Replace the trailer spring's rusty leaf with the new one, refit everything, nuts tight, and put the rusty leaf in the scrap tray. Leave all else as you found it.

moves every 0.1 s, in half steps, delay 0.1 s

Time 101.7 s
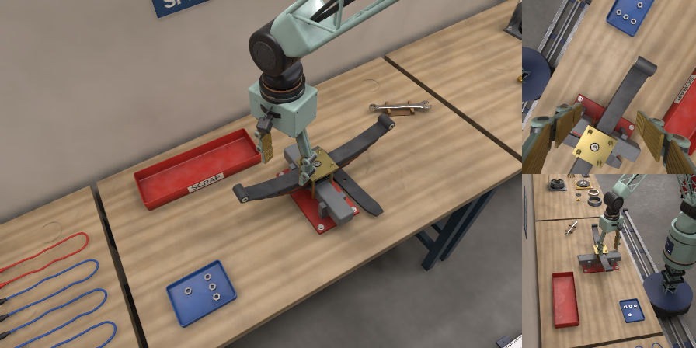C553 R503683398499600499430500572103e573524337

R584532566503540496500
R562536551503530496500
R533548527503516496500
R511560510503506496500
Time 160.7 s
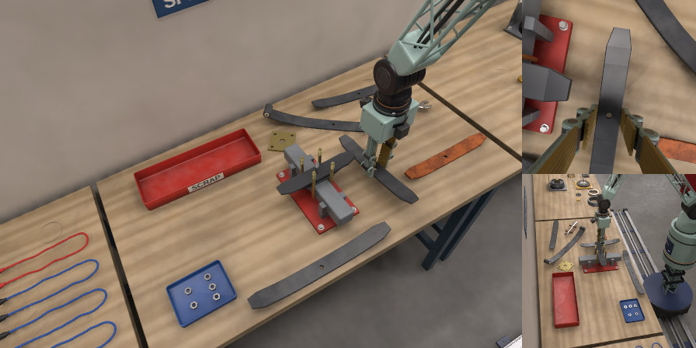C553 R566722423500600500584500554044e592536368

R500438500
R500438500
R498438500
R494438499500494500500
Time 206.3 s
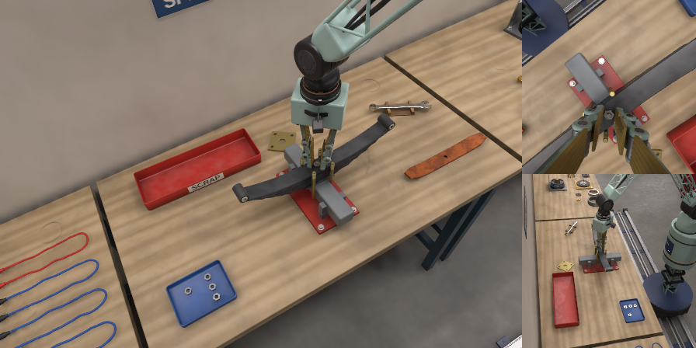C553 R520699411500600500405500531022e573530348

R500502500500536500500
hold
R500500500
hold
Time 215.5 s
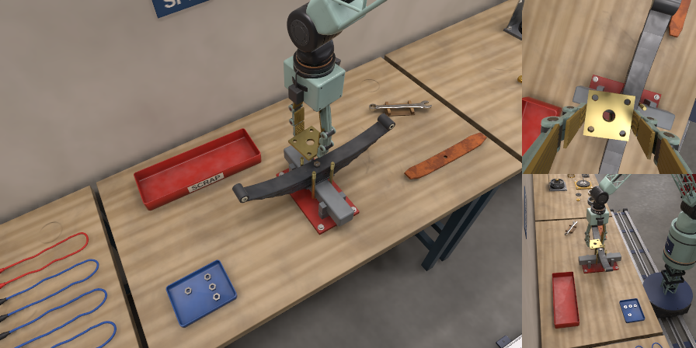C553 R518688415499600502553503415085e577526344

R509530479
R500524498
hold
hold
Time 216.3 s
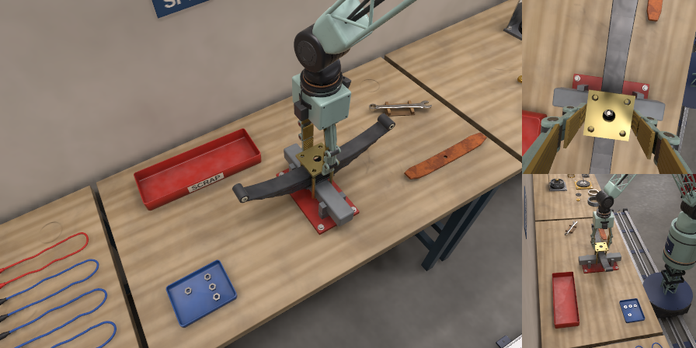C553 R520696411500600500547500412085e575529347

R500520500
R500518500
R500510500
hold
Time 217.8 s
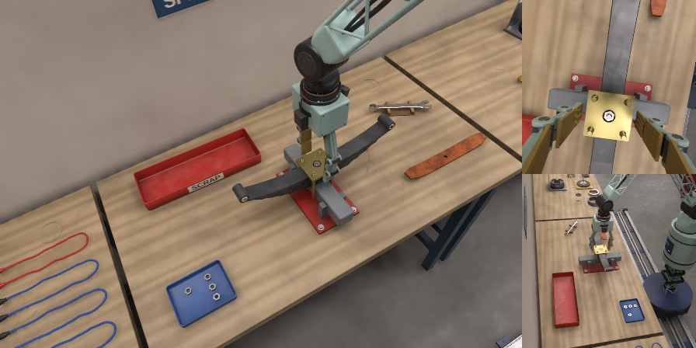C553 R520700411500600500547500412101e574530348

R486430482500492500460
R466436465500480500460
R442452438500464498460
R425464417500452498460
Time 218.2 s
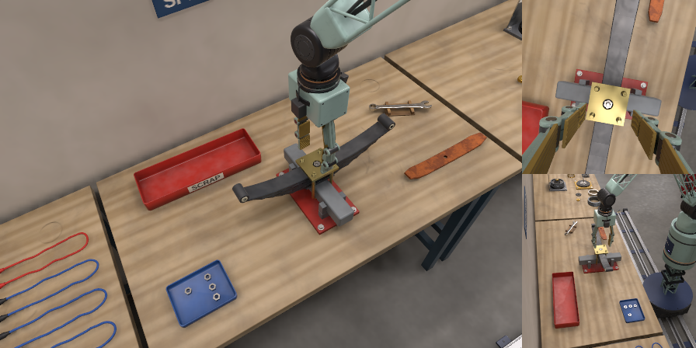C553 R515686406499600501556501417074e575524338

R412474405498446500461
R412474403498444500500
R412480403498442500500
R410492403498442502500
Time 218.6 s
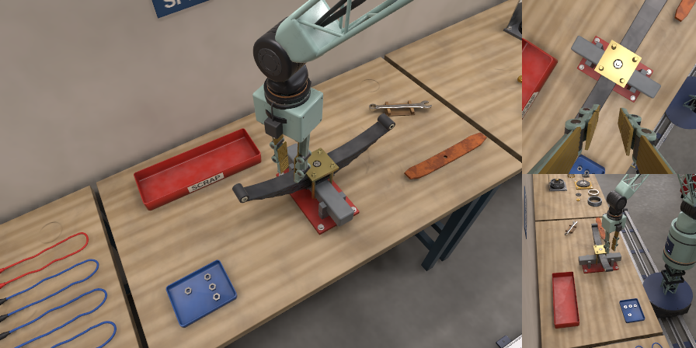C553 R497680386501600502584500446028e568522326

R410510403496444501500
R416528406496446501500
R421558415496450501500
R428578422496454501500
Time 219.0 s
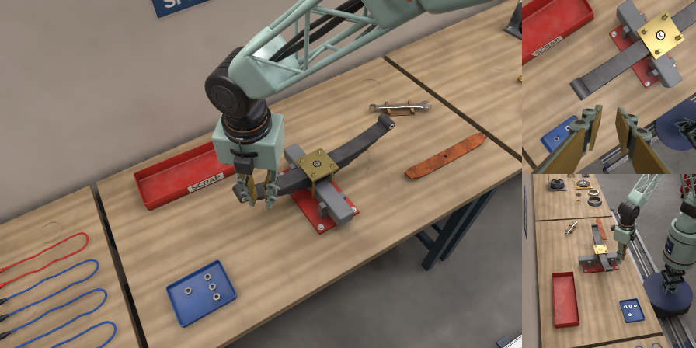C553 R478683365501600502599499484028e555526318

R431590426497458504500
R433592426497458504500
R435592429497458504500
R435592431497460504500
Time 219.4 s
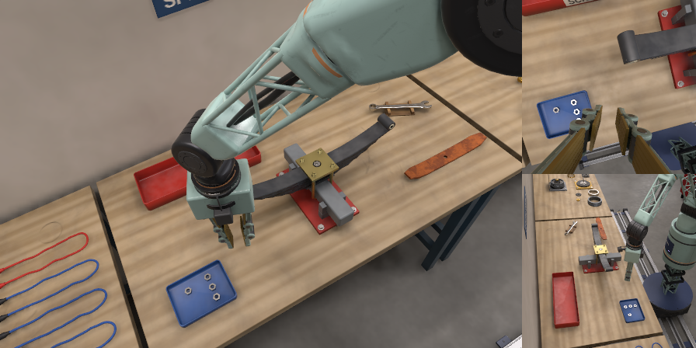C553 R464702350502600501599498517028e538538314

R437590431497460504500
R440582435497462506500
R454566451497472504500
R472544468499482504500
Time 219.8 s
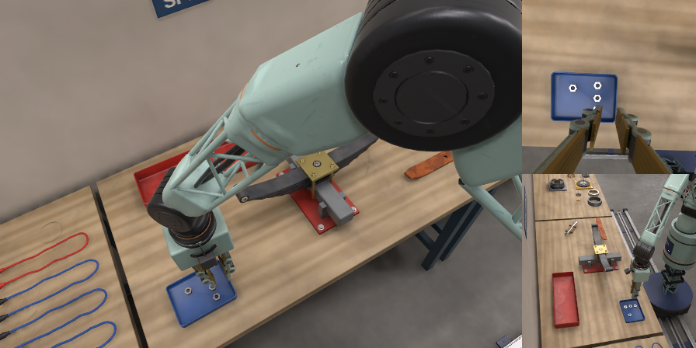C553 R451720335502600500590498544028e524550309

R486522484
hold
R502502502497500504500
hold
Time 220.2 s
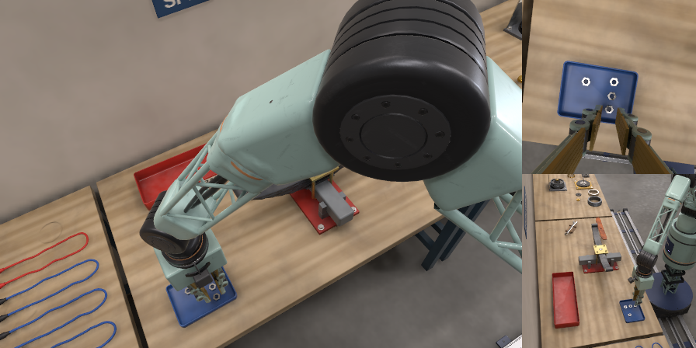C553 R448724332501600501587499549028e522551308

hold
R500522500
R500542500500502500500
R500548502
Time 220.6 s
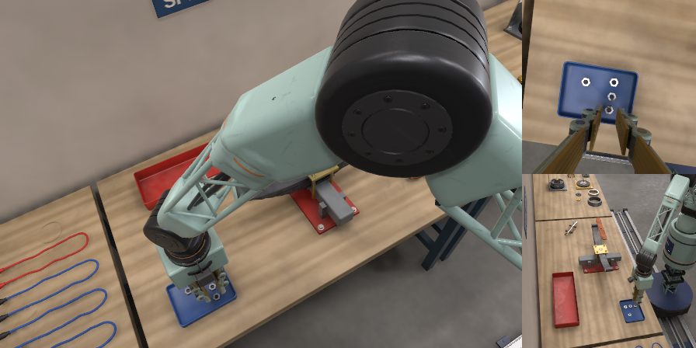C553 R448727333500600500587500549028e520554309

R500534500
R500520500
R500512500500500502472
R500504500
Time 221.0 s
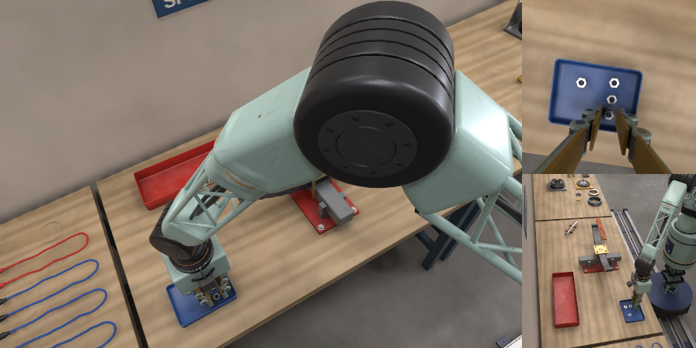C553 R448734333500600500588500548028e518557310

hold
hold
hold
hold
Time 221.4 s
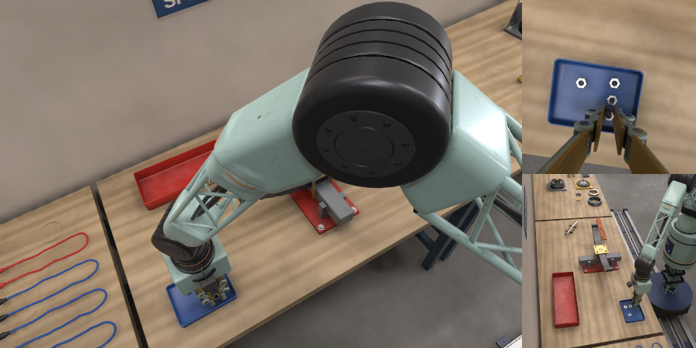C553 R448734333500600500588501548018e518557310

R500480500
R502458500
R505444505
R508444513
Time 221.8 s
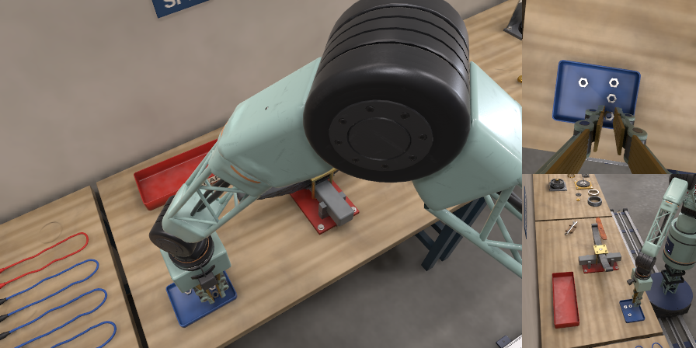C553 R448727333499600500588501548018e522552309

R524438532500504498500
R537428552500506498500
R550420565498506498500
R553416572498506498500
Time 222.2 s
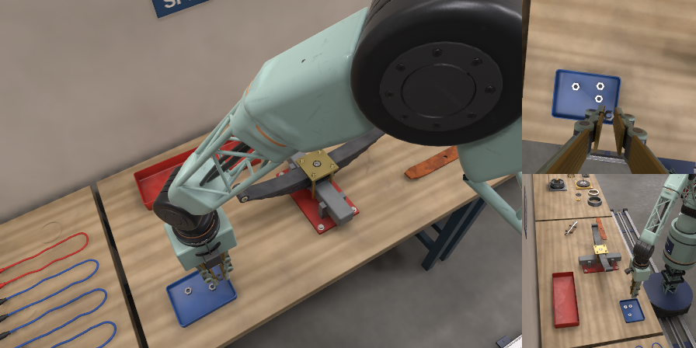C553 R456712343498600500589501545018e533542313

R556416574501508496500
R556416576501508496500
R556416576501506496500
R558416577501506496500
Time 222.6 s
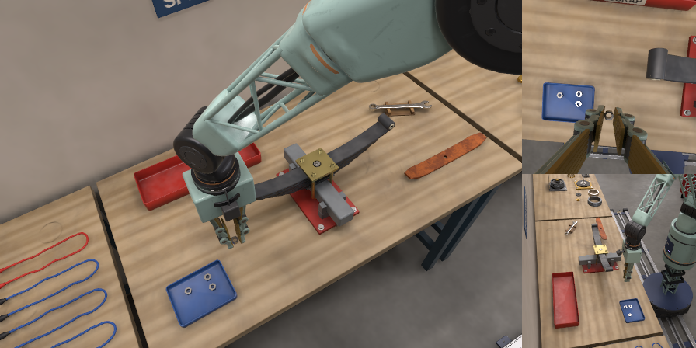C553 R468693359498600499591502540018e548531318

R560422579503508496500
R563436585503510496500
R568462594501510496500
R573488601501508496500
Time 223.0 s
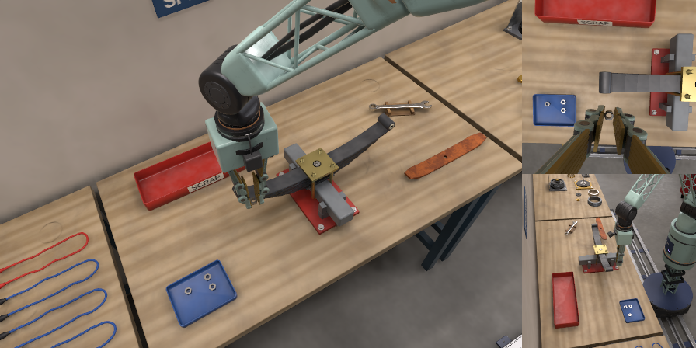C553 R481680376499600500594501534018e561525324

R575510603500508498500
R575522601502510498500
R573526601504510499500
R571528599505510497500
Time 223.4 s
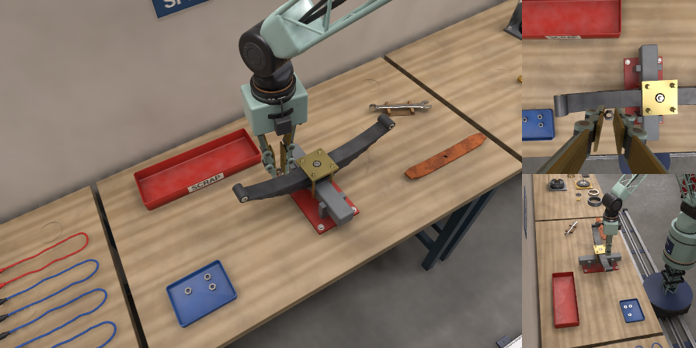C553 R498683398499600498596502528018e568527336

R566528590505510497500
R556532574504508499500
R534536545
R513536520
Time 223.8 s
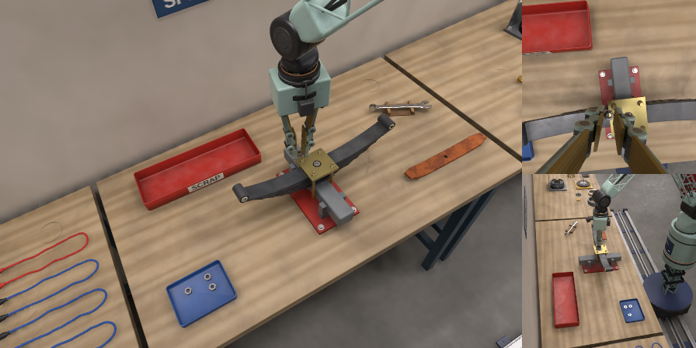C553 R509689413499600499597502523018e572530347

R501524504
hold
hold
hold
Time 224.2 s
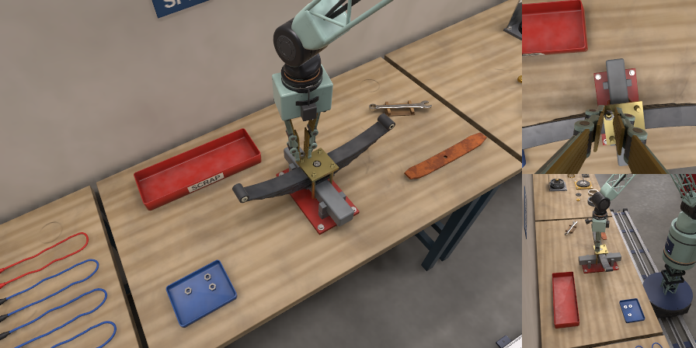C553 R510692414500600501597500523018e571531347

hold
hold
R500510500
R500518500
R500520500
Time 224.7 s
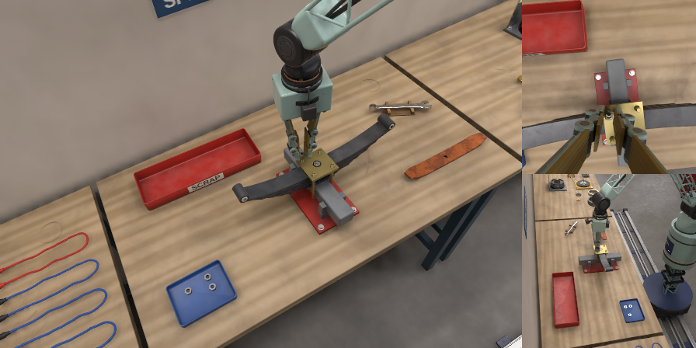C553 R510694414500600500597500523018e570532348

R500516500
R500510500
hold
hold
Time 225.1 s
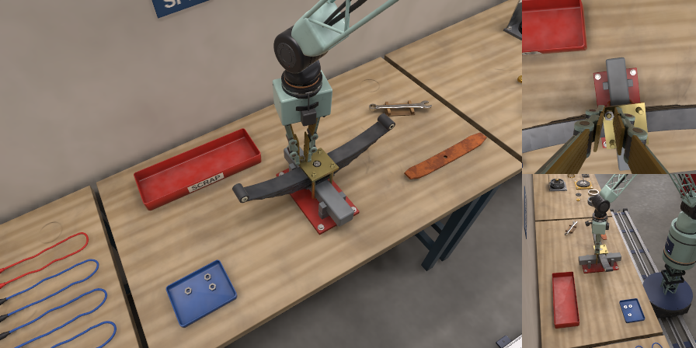C553 R510696414500600500597500523018e569533349

R500502500500530500500
R500502500500558500500
R500502500500570500500
R500502500498566500510
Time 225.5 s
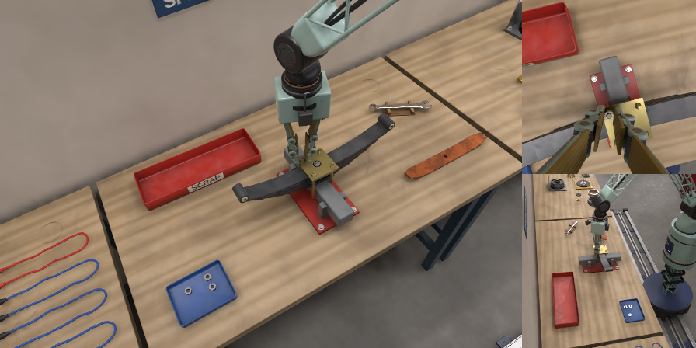C553 R510696414500600500600500495018e569533349

R500502500500540500504
R500502500500514500500
hold
hold
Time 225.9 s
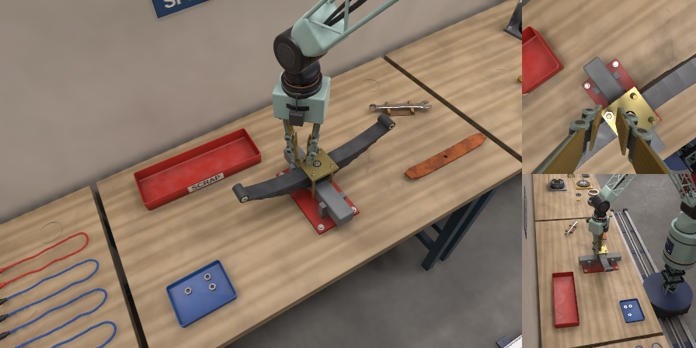C553 R510697414500600500596500471027e569533349

hold
R498500498
R496502487
R495504477
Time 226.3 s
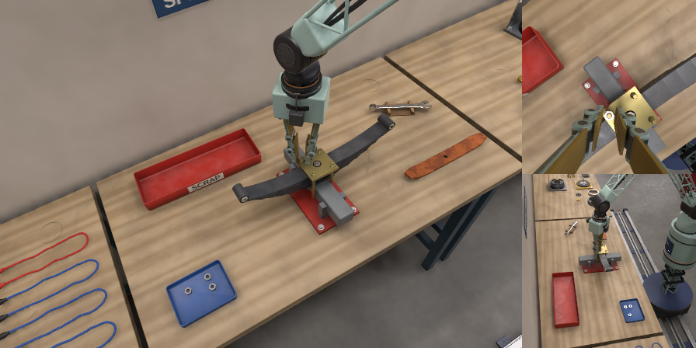C553 R509697413500600500596500471022e569533348

R499504476
R508502489
R517498524
R521498555
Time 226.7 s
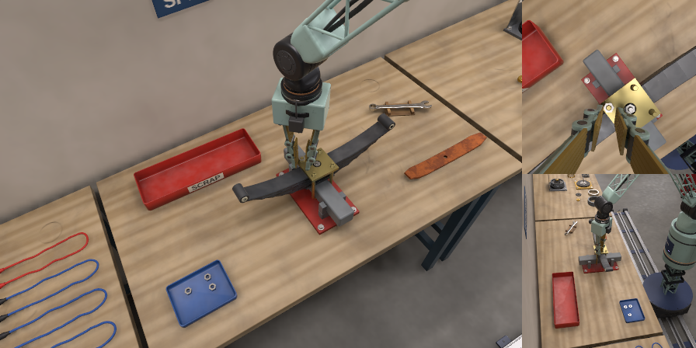C553 R510697411500600501596501471024e569532347

R509500552
R489502521
R475500474
R478500442
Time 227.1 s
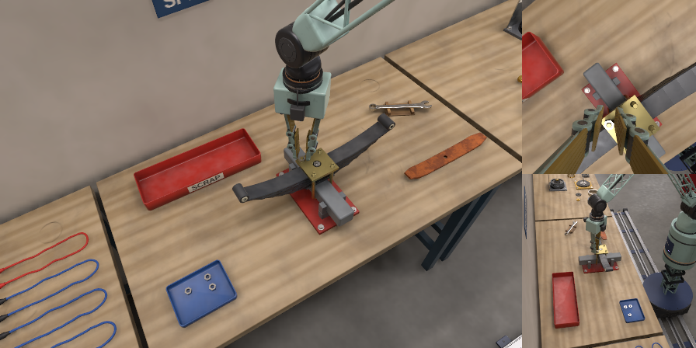C553 R510697416500600499596499471025e568535351

R491500448
R511500481
R525500528
R524498558
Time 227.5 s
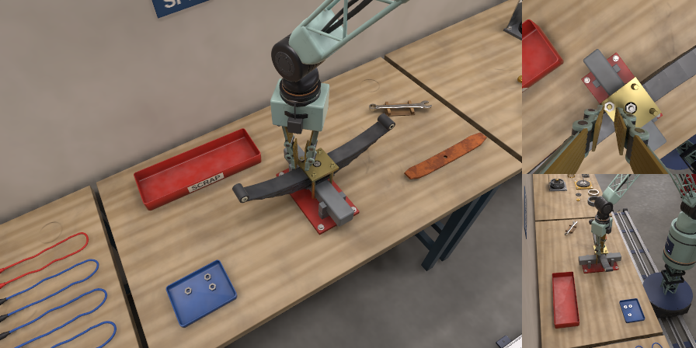C553 R510697411500600501596500471024e569532347

R507500551
R489500523
R475500472
R478500442
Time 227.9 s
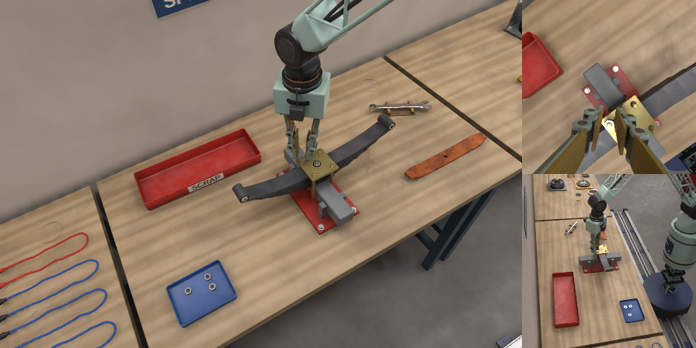C553 R510697416501600499596499471024e568535351

R491500448
R511500479
R525500528
R524498558
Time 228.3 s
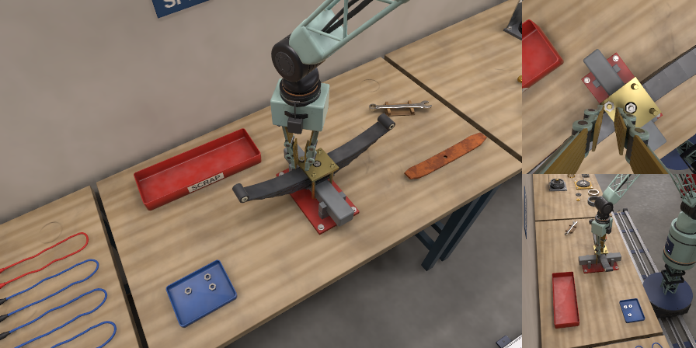C553 R510697411500600501596501471024e569532347

R507502551
R489502521
R473500474
R478500442
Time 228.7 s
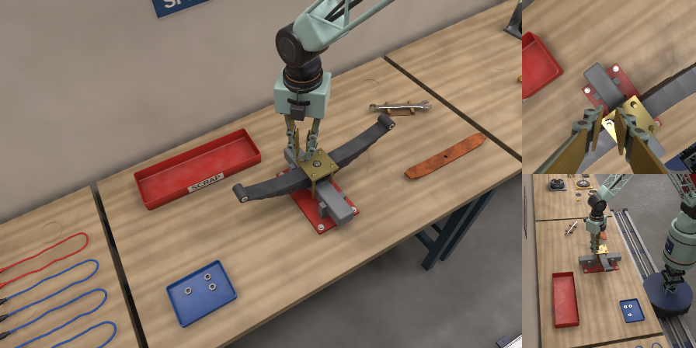C553 R510697416500600499596499471024e568535351

R491500448
R511500479
R525500526
R522498558
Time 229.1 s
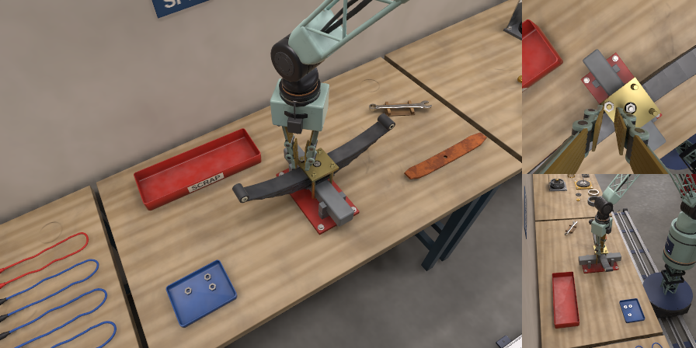C553 R510697411500600501596500471024e569533347

R507500551
R489500521
R474500472
R478502442
